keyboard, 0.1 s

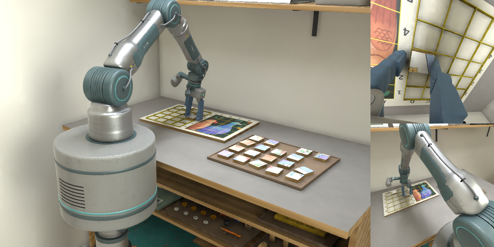R 14 618 1920, -17 98 11, -77 -20 61, 56. Base. Camera 652, 0 33 94, 100 0 0

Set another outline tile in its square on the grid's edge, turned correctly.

> r3
